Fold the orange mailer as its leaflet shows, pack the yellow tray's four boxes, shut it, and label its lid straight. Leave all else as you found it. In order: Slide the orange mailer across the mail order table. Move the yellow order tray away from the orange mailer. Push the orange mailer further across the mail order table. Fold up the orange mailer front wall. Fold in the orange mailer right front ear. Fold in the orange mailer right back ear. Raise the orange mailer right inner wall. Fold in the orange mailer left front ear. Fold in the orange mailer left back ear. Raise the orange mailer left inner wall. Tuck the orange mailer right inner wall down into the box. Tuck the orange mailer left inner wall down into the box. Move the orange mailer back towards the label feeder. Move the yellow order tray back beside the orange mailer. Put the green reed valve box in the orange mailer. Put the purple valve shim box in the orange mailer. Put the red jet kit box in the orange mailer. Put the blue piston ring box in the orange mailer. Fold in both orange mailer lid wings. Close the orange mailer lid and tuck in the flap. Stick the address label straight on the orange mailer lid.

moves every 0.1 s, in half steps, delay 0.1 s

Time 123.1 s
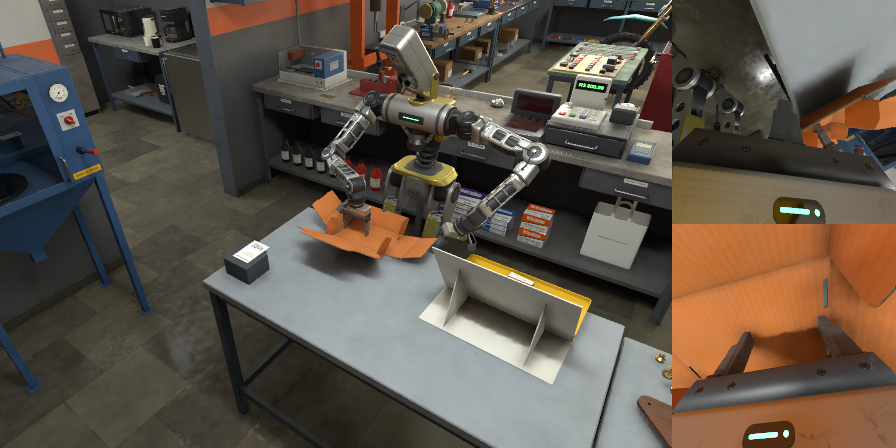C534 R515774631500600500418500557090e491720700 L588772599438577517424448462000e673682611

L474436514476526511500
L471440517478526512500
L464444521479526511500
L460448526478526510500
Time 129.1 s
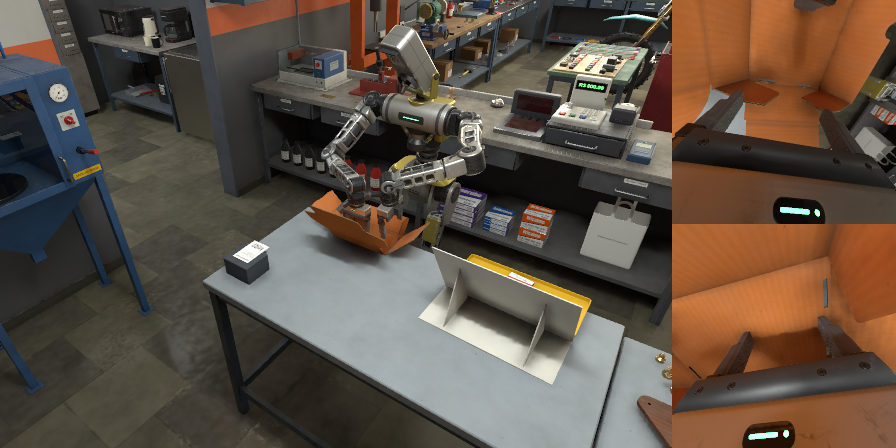C534 R515774631500600499418500557090e491720699 L549750604511598515558481579107e612676594

L518520525
L509516508
hold
hold
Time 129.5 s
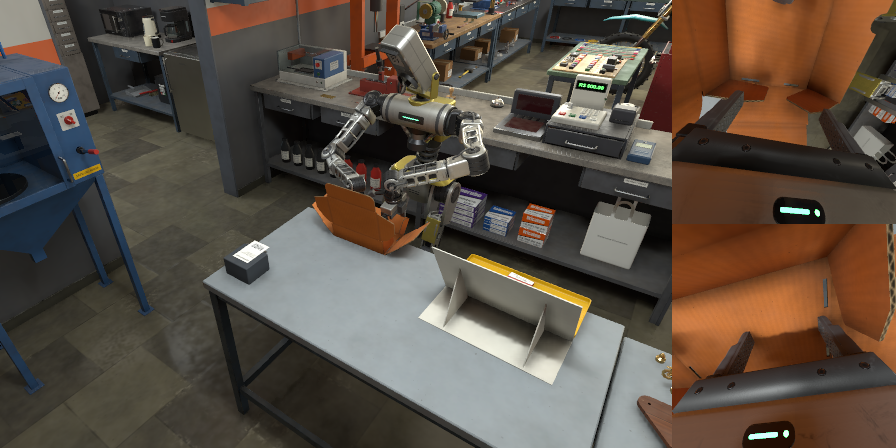C534 R515774631500600499418500557090e491720699 L552752610512598516559480579106e614677594

L503518500497500503500
L503522500490500508503
L503524500488500508500
L501524499490500508500
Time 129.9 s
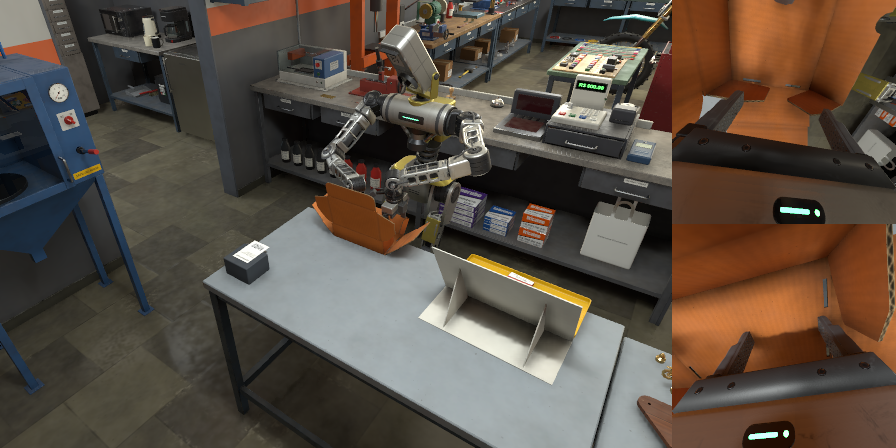C534 R515774631500600499418500557090e491720699 L552752610508599511559487579108e616677594

L501522499496500504500
L501520499501500499480
L499522499
L494524497501498499472
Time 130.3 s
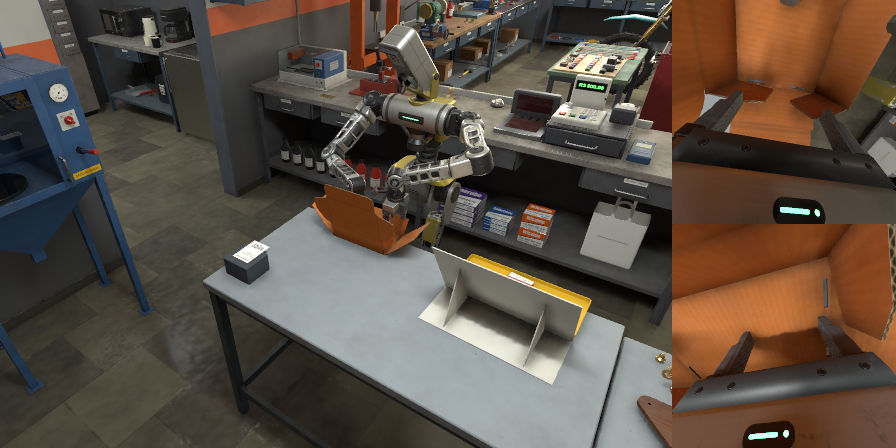C534 R515774631500600499418500557090e491720699 L552753610504600505560494580102e617677593

L493522496
L491520495499498501487
L490524493496498504500
L491520495495498506493
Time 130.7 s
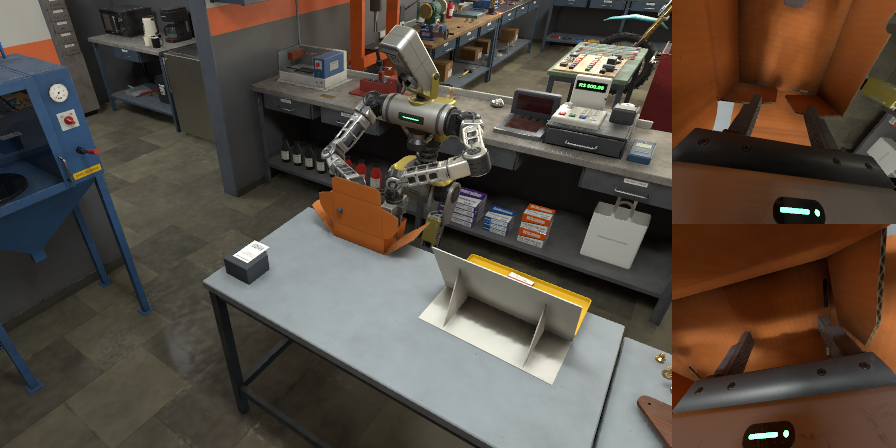C534 R515774631500600499418500557090e491720699 L550755609504600504559494580057e615678594

L495524493493496507500
L494522495490496508496
L497524494490496508500
L498522496492498506500
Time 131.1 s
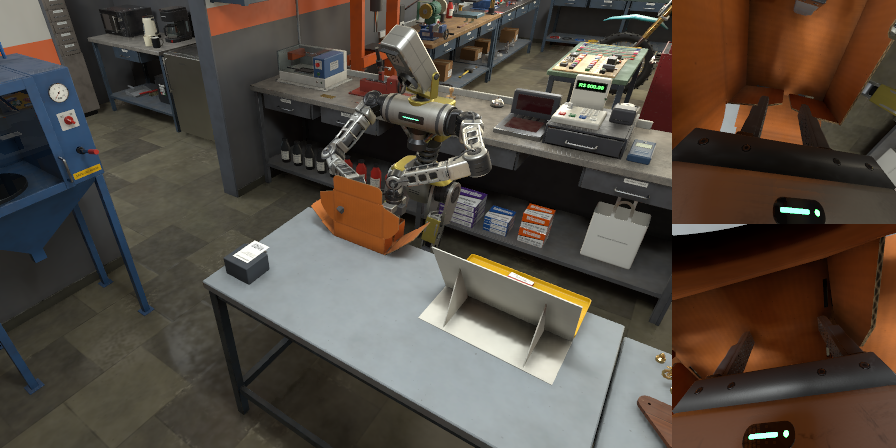C534 R515774631500600499418500557090e491720699 L549756608498600497558503582042e615678594

L500522497496498502500
L501520499
hold
L504520498503500500500
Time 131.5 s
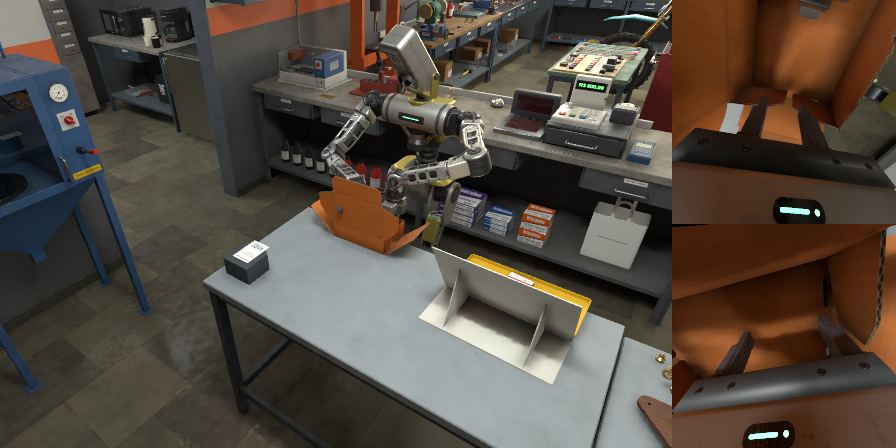C534 R515774631500600499418500557090e491720699 L548757608495600492557509582042e616678594

hold
hold
R503490500
R501456499501500499460
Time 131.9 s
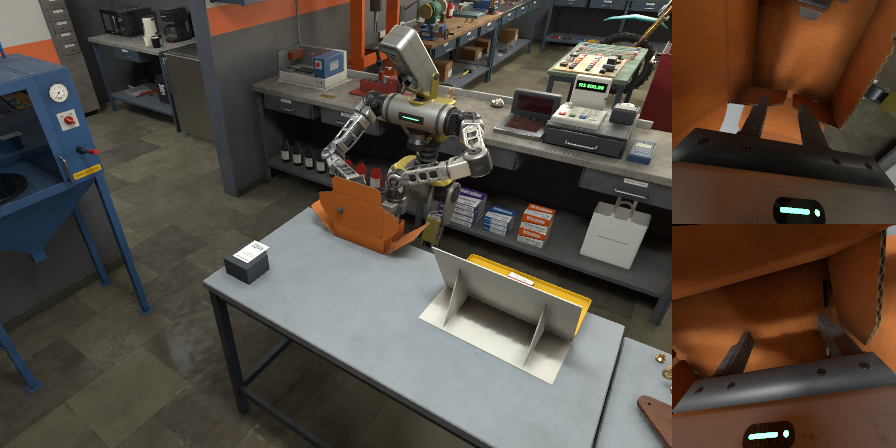C534 R515774631500600499418500557090e491720699 L548757608494599492557510582042e616678594

R496420499500500500460
R490408508499498499460
R481410518494500489463
R470416524489500479460
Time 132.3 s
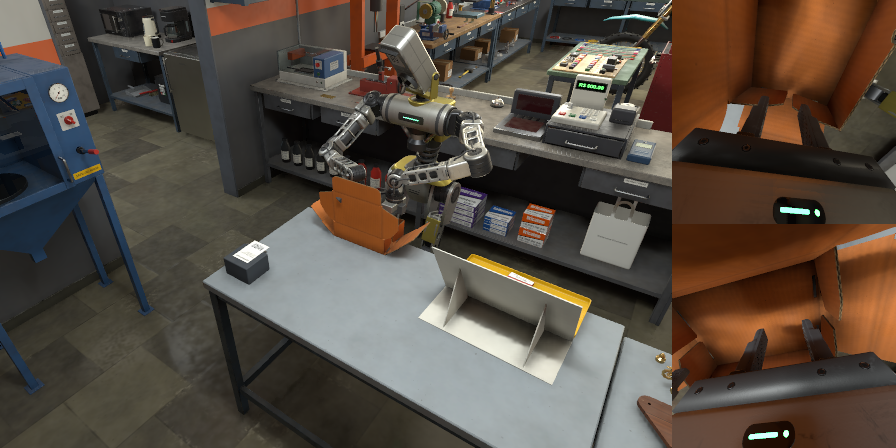C534 R514759632500600499418500557046e488716699 L548757608494600492557510582042e616678593

R458426532485500475481
R448440536483500474500
R438460544483500474500
R431476548483500477500
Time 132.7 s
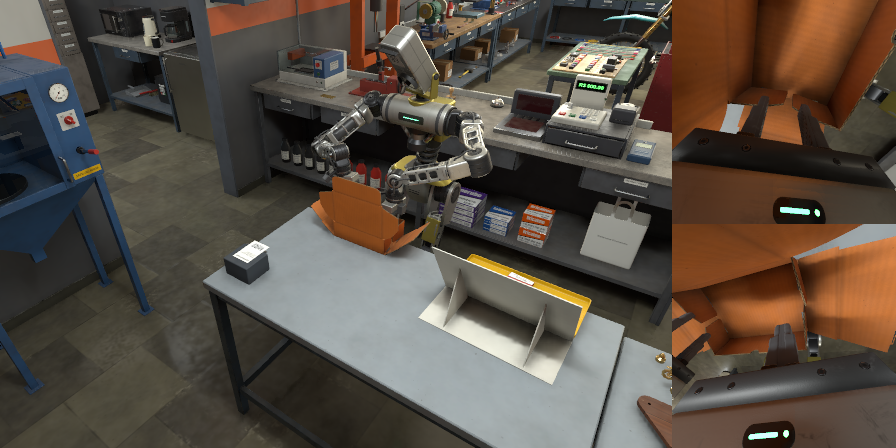C534 R506742639517598488420521556000e479713711 L548757608494600492557510582042e616678593

R426486549485500478500
R426492549486500477500
R426502549485500475500
R427514550483500477500
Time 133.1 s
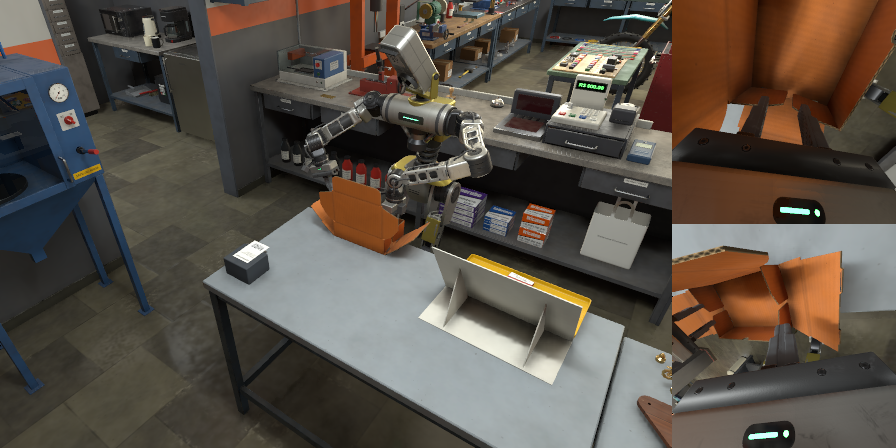C534 R490737651534591476425542552000e473712731 L548757608494600492557510582042e616678593

R433532547485500478500
R441550538486500477500
R453564528485500475500
R472570515483500477500
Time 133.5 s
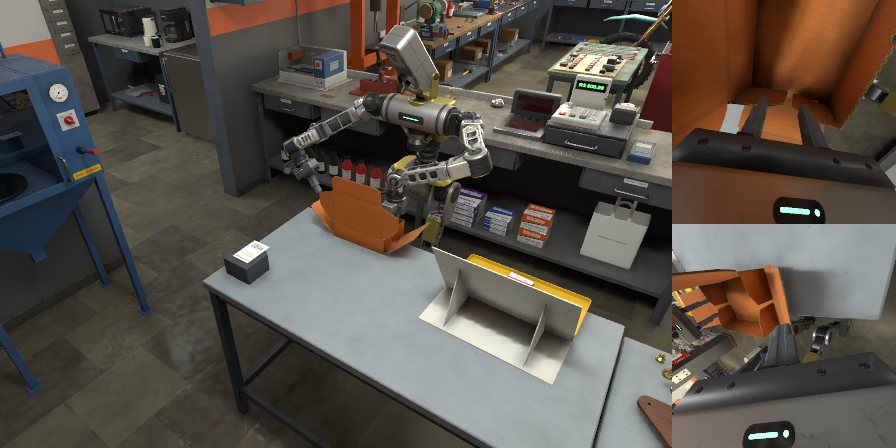C534 R475744661550580466435561545000e474713746 L548757608494600492557510582042e616678593

R514566491491500486500
R547552467497500497515e515524487
R551514462
R538478470501500501521
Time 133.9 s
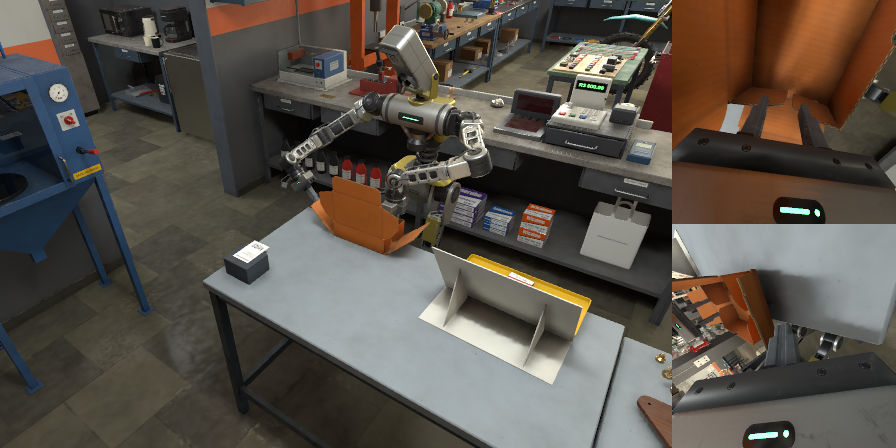C534 R477757660559570459442571540011e478718746 L548757608494600492557510582042e616678594

R534464474
R536466473500500500516
R538474470
R542482468500500500516 L504520498503498497493
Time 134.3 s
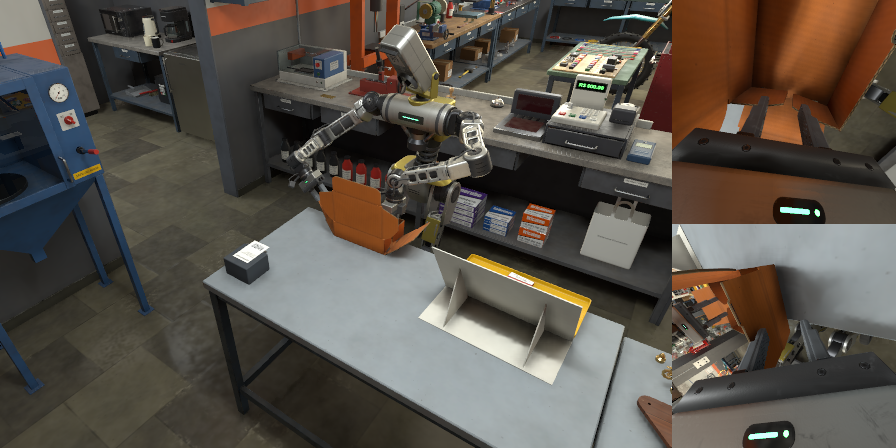C534 R485751654558571460442571540048e478719744 L548757608494600492557510582042e616678594

R544492467 L504522498
R541498470 L501518499
R526502480 L501520499504500496500
L501522499507500495500
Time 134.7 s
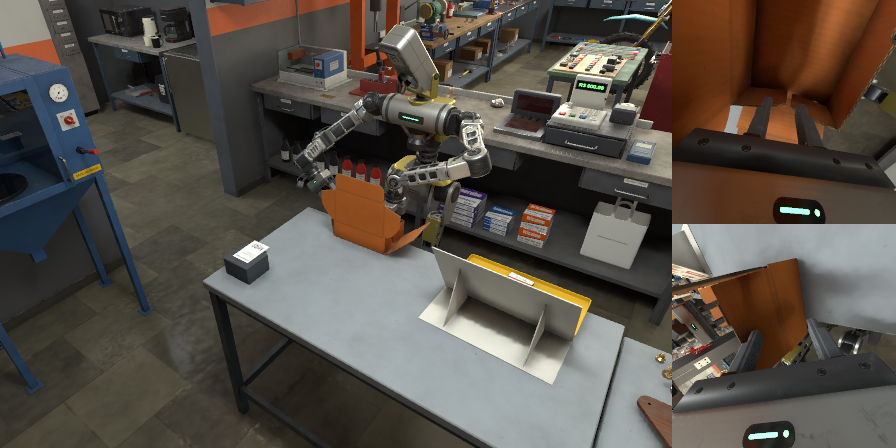C534 R495748648558571460442571540064e479720739 L548757608495600492556509582033e616678594

hold
hold
hold
L503522497503500497500
hold
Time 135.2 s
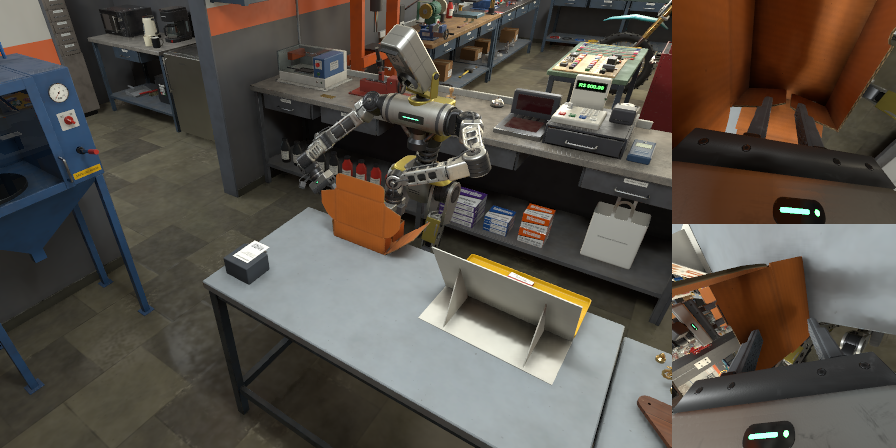C534 R496748647558571459442571540064e479721738 L547757609496600494557507582033e615678594

hold
hold
R518504484506500508500
R537506471514500518500
R542514468517500520500
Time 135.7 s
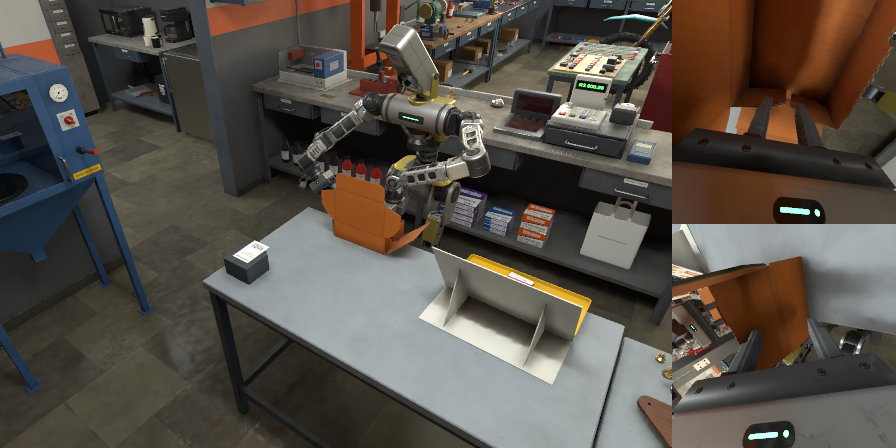C534 R497748646556573461440569541064e479721737 L547757609496600494557507582033e615678594

R538522470515500519504
R536532473514500518500
R529540477511500518500 L504522496504500498497
R518544484512500519500
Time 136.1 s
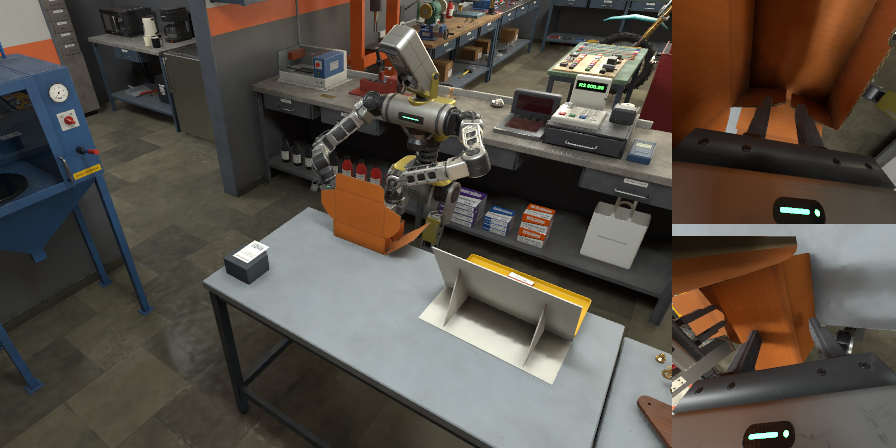C534 R505752641546583468432555548067e480721727 L547757609496600494557507582033e615678594

R507544493517500520495
R500540497518500525500
R497536500520500529491
R496532502523500529500
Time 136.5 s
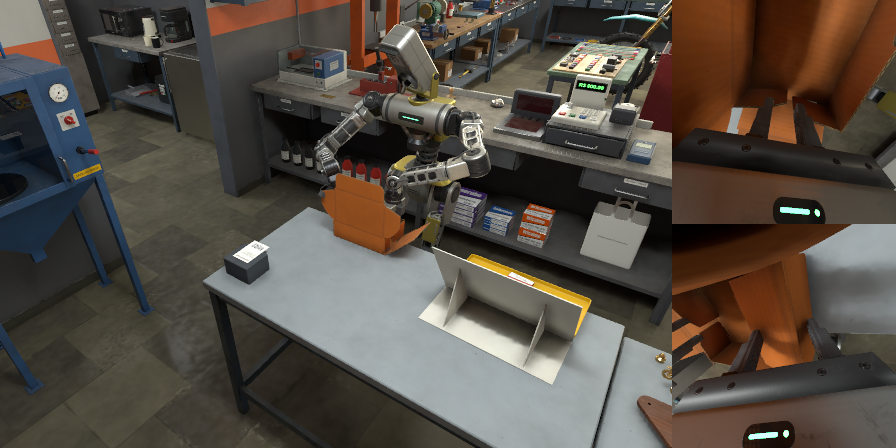C534 R508761638530593479424536553062e482722720 L547757608495600494557507582029e615678594

R494530503523500529490
R489528503521500530487
R490526502517500529500
R487516494501500525500
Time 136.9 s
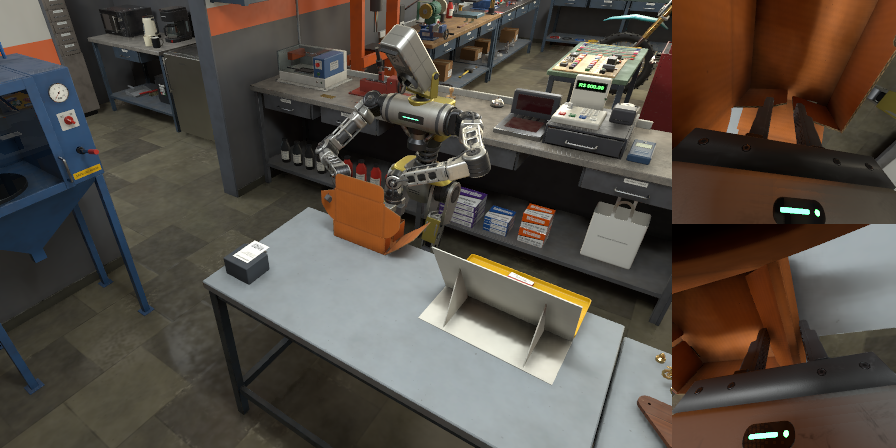C534 R507767639508600495418509557041e484720711 L547757608495600494557507582030e615678594

R482508484484500521496
R479504481475502518500
R481504480474500517500 L506522500504498496503
R483504480474500517500 L506522500504498496503
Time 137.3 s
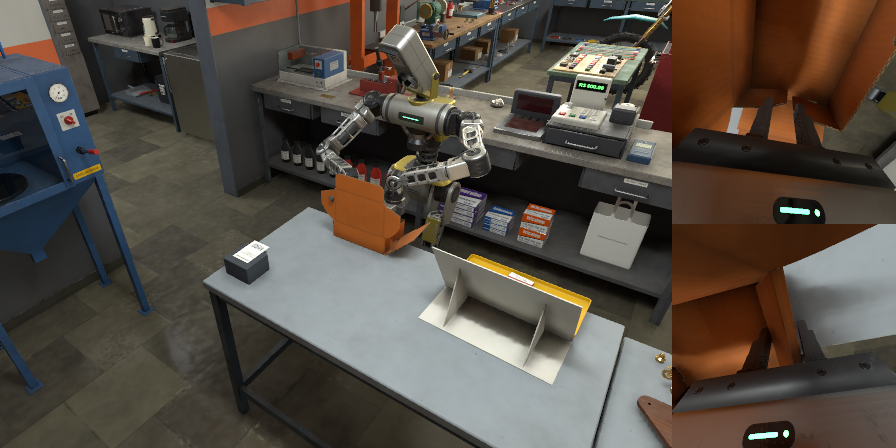C534 R504769638492599489418500557037e484721712 L547757608495600494557507582029e615678594

R482504478474500520496e492502520
R482502478474500520500
R483502480477500517485
R485504489486500509500
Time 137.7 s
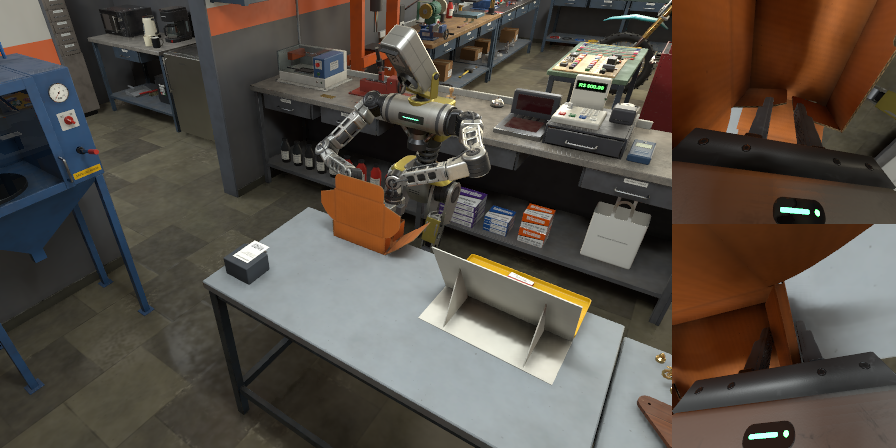C534 R500769633477592467418500557034e483722716 L547757608496600494557507582030e615678594

R491504498494500503490
R489504503499500501487
R492504503
R492504503
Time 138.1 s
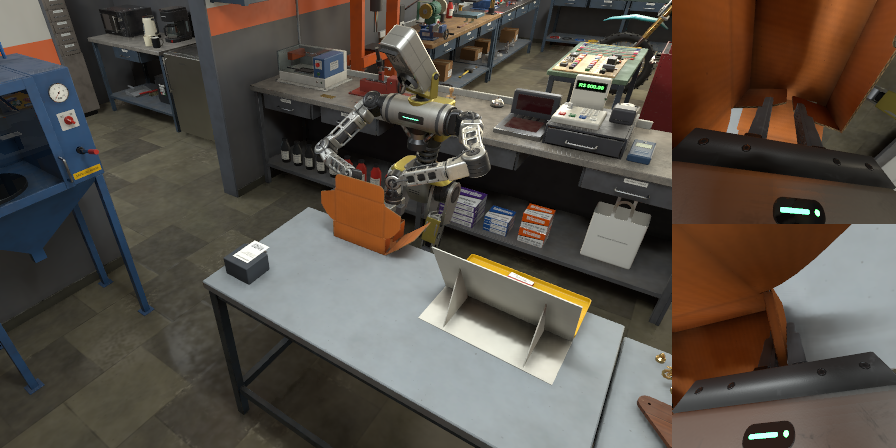C534 R498769632474588461418500557009e482722719 L547757608496600494556507582031e615678594

hold
hold
R494506503500502500513
R496504502501502501520
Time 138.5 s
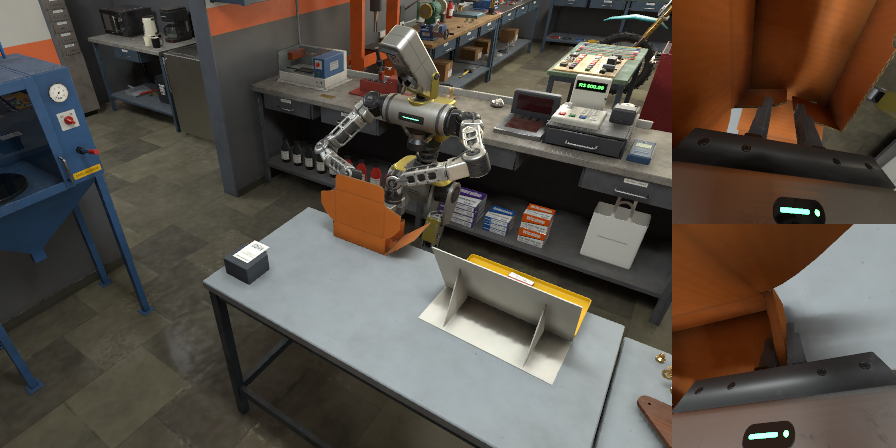C534 R497769632473588461418500557011e482722719 L547757608496600494557507582031e615678594

R494498500502500515500
R490490499504498531504
R490488499505498537500
R490488499505498537504
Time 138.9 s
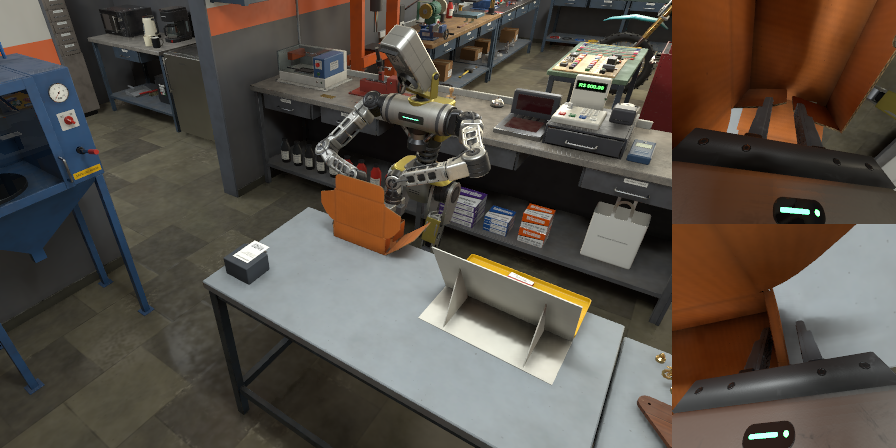C534 R496768633463585462418490556033e483722718 L547757608496600494556507582031e615678594

R490488502506496538500
R492490500505496537500
R492498500502498521500
R492508500502500507500
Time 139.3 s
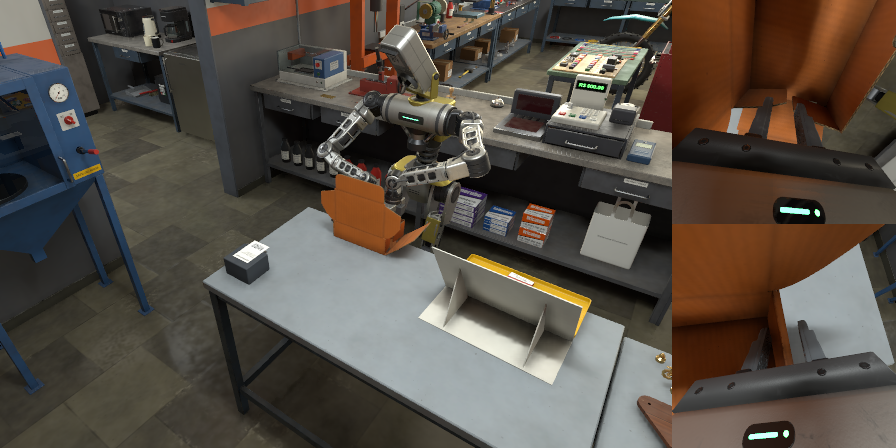C534 R495766633441572463423464553038e485722713 L547757608496600494556507582031e615678594

R493518502
R493526502e499500501
R492530503
R492536503
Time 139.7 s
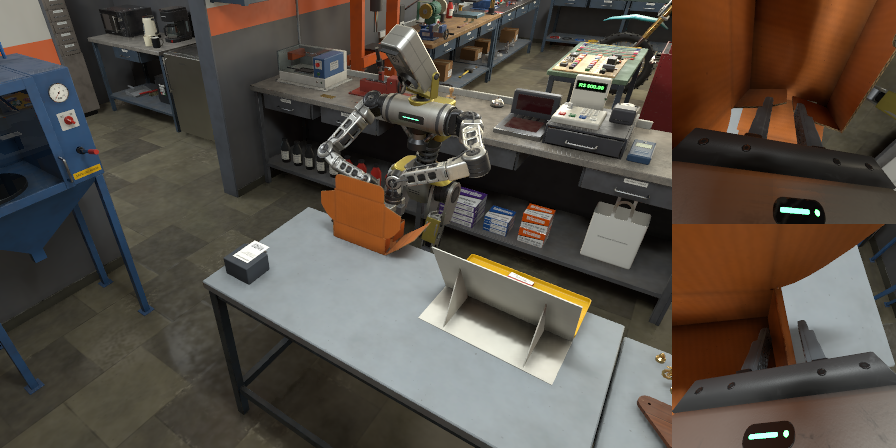C534 R495767633440571462423463553038e486722712 L547757608496600494557507582031e615678594

R494544503
R497550500
hold
R494542500
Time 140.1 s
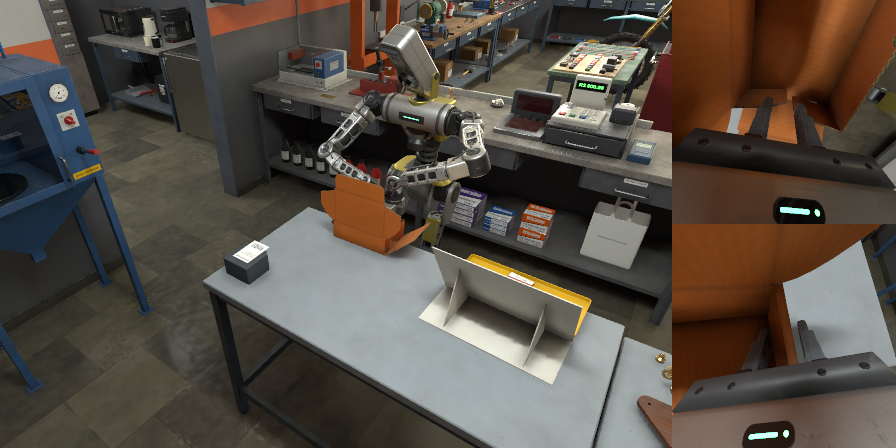C534 R495768633441572464423463552037e486723712 L547757608496600494557507582031e615678594

hold
hold
R494526497496502504510
R494512497496502504508
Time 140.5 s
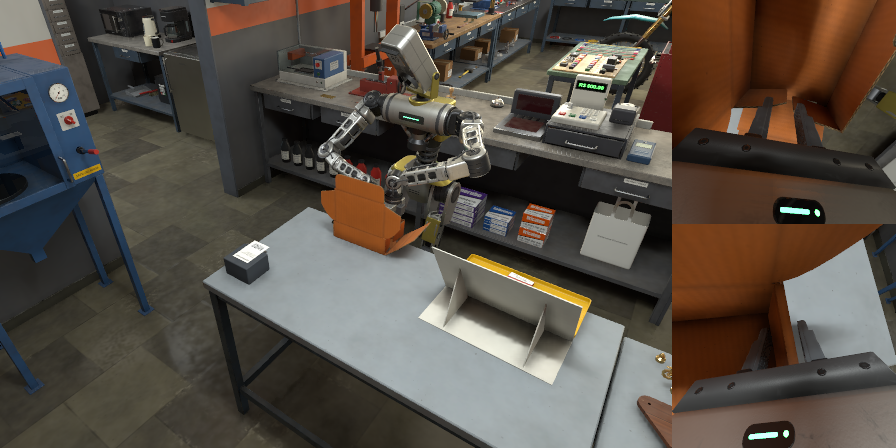C534 R495768633442573465423464552038e486723711 L547757608496600494557508582031e615678594

R496498496495500506500
R496490496494500503490
R498496496494504489500
R500506497493506472489
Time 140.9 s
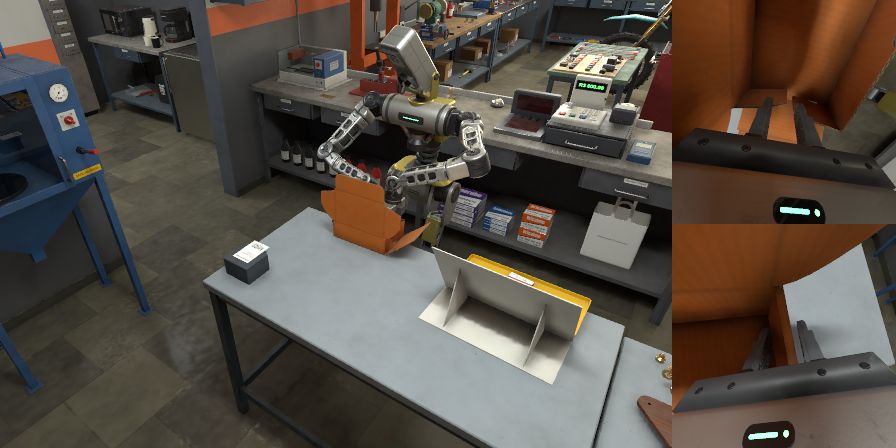C534 R495767633442573464423465553036e486723711 L547757608496600494557507582031e615678594

R504512498494506465500
R503514500495504463489
R507516498497502462500e486494525
R506518500497502465496
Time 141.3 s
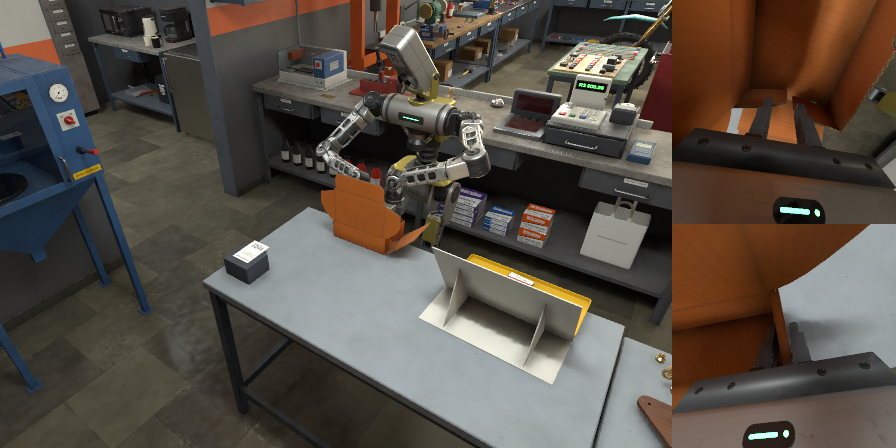C534 R497769632462584462418489556016e484723716 L547757608496600494557507582031e615678594

R501520499499502477500
R501522499
hold
R501514499
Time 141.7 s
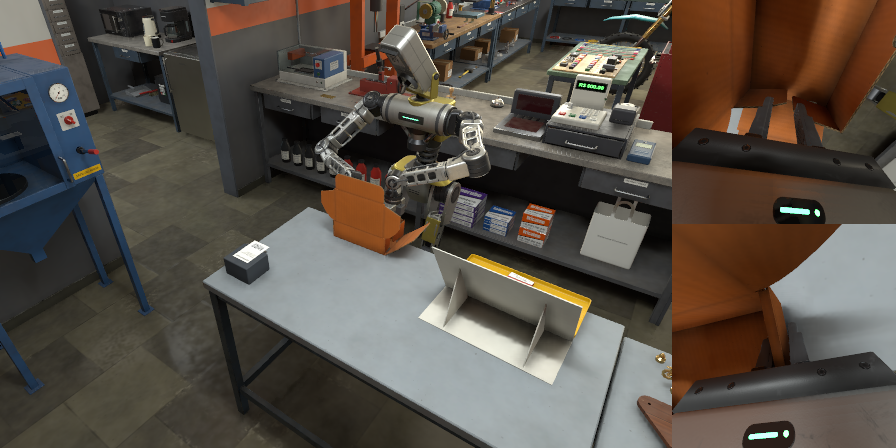C534 R497771633473588461418500557013e483722720 L547757608496600494557507582031e615678594

hold
hold
R500512497500500500496 L507502501
R500512497499500501494 L511484502
L527468506506494500497
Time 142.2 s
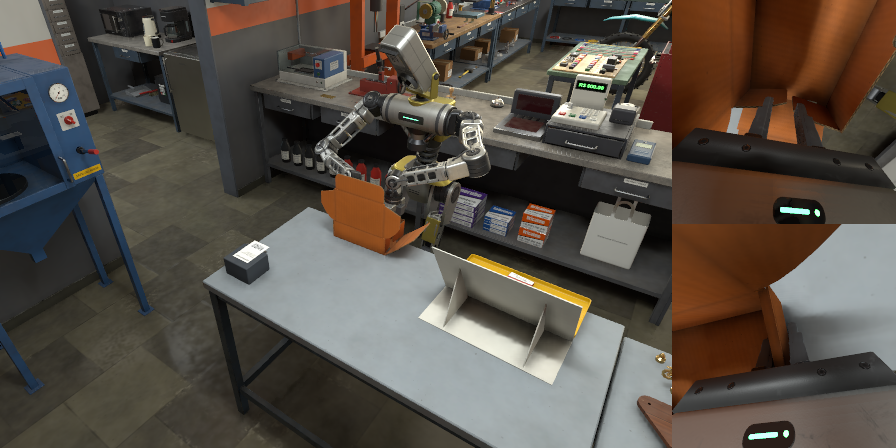C534 R497771633474589462418500557013e483722720 L547757608496600494557507582031e615678594

L541458508510486501493e552476493
L541466500514478502500e555482496
Re503502503 L532476489519472503496e552492499
L525482482520470502500
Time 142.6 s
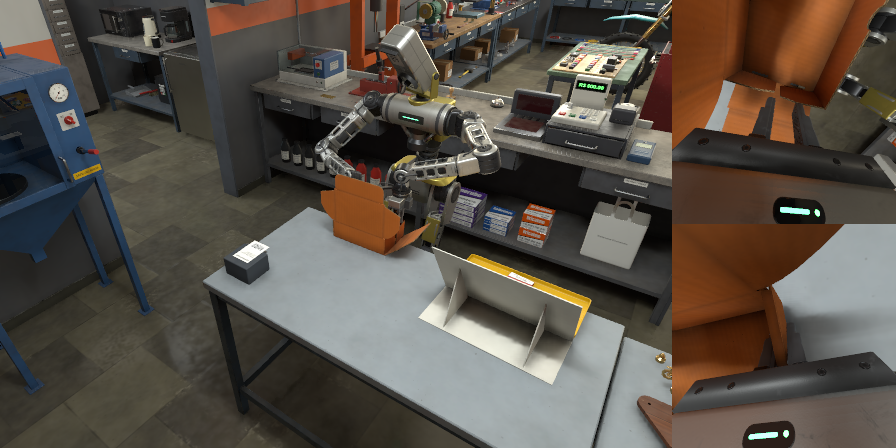C534 R497771632474588461418500557009e483722719 L555749609496600501548501588025e625674593

L523480478519468503495
L525480479519468503500
L525482479519470503496
L525482479520470502500
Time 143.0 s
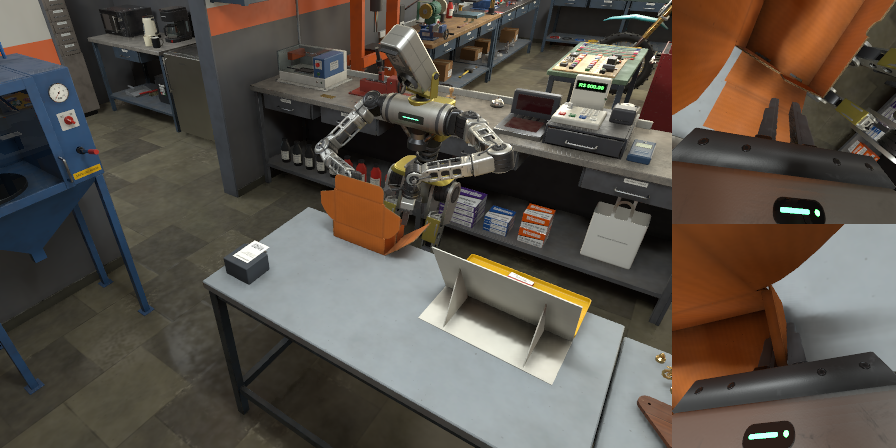C534 R497771632474588461418500557009e483722719 L561745605491599514526489596016e636674594

L526480478521470503497
L526480478520470505500
L525482479519470503500
L522484479519468503500
